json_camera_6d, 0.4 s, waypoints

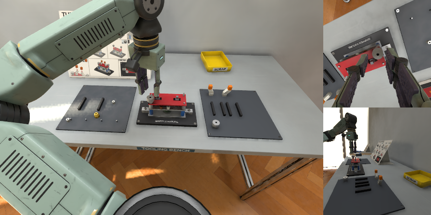R -38 -61 495, 0 68 73, -90 -32 30, 36. Base. Camera 1320, 0 -68 -73
{"arm": {"position": [-0.038, -0.061, 0.495], "rotation": [-0.441, 0.659, -0.610, -0.897, -0.322, 0.302], "gripper": 0.036}, "base": [0.000, 0.000, 0.000]}

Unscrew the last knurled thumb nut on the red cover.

{"arm": {"position": [-0.039, -0.045, 0.515], "rotation": [-0.547, 0.611, -0.572, -0.837, -0.404, 0.369], "gripper": 0.036}, "base": [0.000, 0.000, 0.000]}
